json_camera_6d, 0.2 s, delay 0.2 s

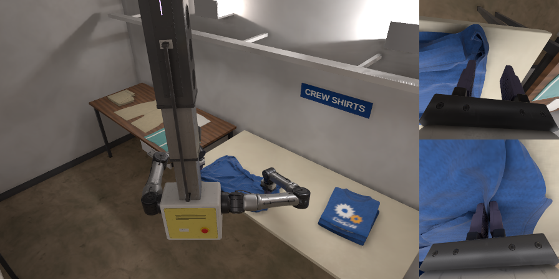R 401 369 2123, 4 82 57, 71 38 -59, 8. L -90 209 2334, -9 71 70, -65 -57 50, 44. Base. Camera 1529, -7 -83 -55
{"right": {"position": [0.401, 0.369, 2.123], "rotation": [0.706, -0.430, 0.563, 0.708, 0.384, -0.594], "gripper": 0.008}, "left": {"position": [-0.090, 0.209, 2.334], "rotation": [-0.754, 0.409, -0.513, -0.650, -0.572, 0.500], "gripper": 0.044}, "base": [0.000, 0.000, 0.000]}

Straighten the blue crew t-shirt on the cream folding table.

{"right": {"position": [0.399, 0.367, 2.126], "rotation": [0.707, -0.430, 0.562, 0.707, 0.383, -0.595], "gripper": 0.000}, "left": {"position": [-0.091, 0.209, 2.334], "rotation": [-0.755, 0.409, -0.513, -0.650, -0.572, 0.500], "gripper": 0.044}, "base": [0.000, 0.000, 0.000]}
